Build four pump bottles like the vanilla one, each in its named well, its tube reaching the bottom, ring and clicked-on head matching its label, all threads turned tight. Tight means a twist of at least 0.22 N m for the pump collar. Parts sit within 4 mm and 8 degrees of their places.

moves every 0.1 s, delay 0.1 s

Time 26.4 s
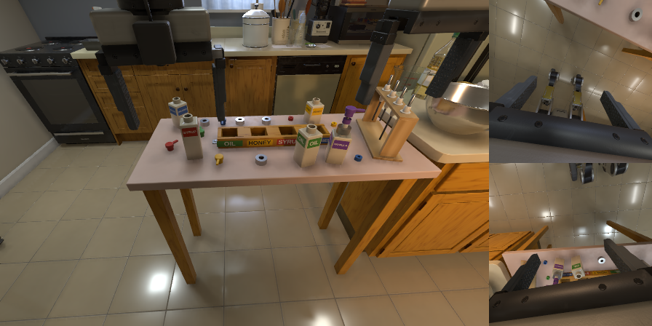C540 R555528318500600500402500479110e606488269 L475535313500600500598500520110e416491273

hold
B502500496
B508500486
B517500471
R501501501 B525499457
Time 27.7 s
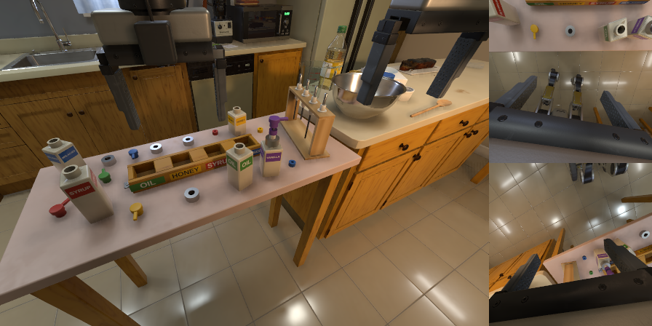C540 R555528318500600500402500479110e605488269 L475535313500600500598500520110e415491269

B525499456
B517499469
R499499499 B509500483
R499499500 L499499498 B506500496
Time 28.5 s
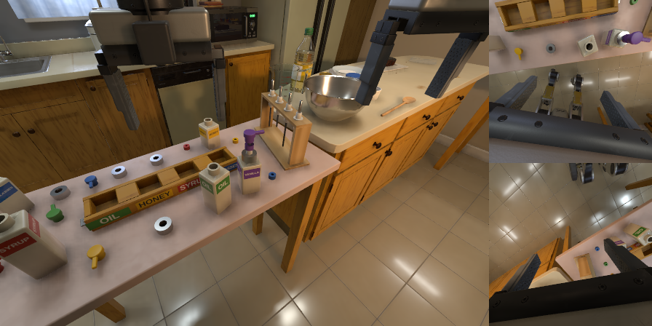C540 R555528318500600500402500479110e606488266 L475535313500600500598500520110e416491272

B558501515
B558501515
B553501514
B543500512
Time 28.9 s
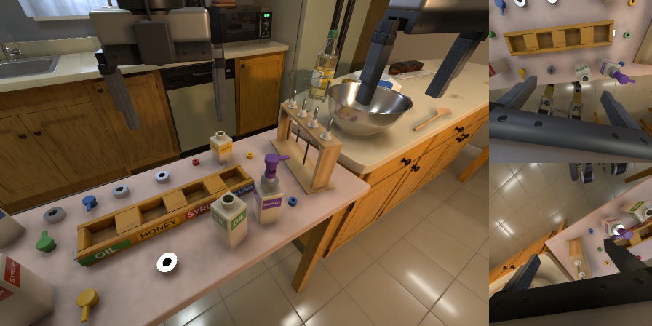C540 R555528318500600500402500479110e607488265 L475535313500600500598500520110e417491270

B530500508
L501499498 B514500504
hold
hold
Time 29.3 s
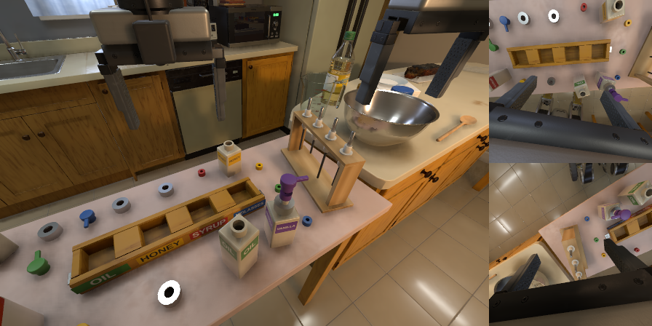C541 R555528318500600499402500479110e606488268 L475535313500600500598500520110e416491273

hold
hold
hold
hold
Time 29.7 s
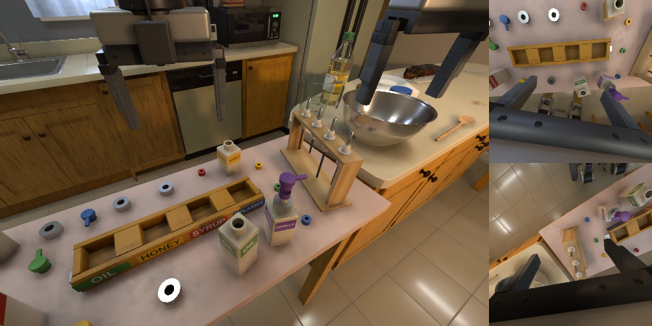C540 R555528318500600500402500479110e606488269 L475535313500600500598500520110e416491273

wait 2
R501499500500501500500
R503497500501502501500
R505496500502504502500
R506495500503506502500
R508494500503507503500
